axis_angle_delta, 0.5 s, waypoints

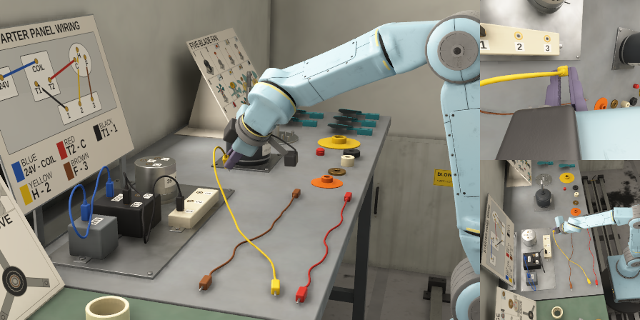R 545 -132 103, 55 -33 -77, 18 -85 50, 12. Base. Camera 160 1040 481, 28 -91 -29, -95 -30 0

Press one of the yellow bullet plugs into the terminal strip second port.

position: 5.4 5.0 -1.3; rotation: 0.85 -0.19 -0.50 32.4; gripper: 0.0
base: 0.0 0.0 0.0
